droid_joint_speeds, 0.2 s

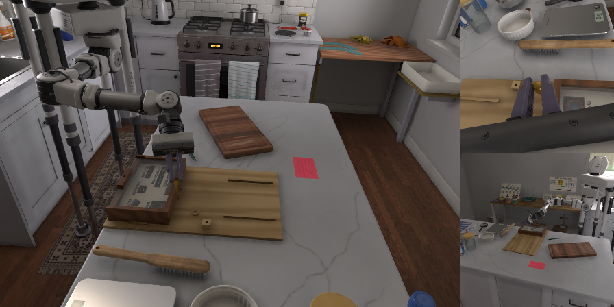R joints 56 93 -92 96 -145 75 83, 928 -173 1048, 71 -46 -54, -55 -84 -1, 12. Torso joints 685. Base. Camera 1512 -570 1570, -59 60 -54, 70 71 3

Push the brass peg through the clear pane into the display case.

[0.73, 0.01, 0.02, 0.98, -0.05, 0.19, 0.15, 1.00, 0.001, 0.000, 0.000, 0.00]
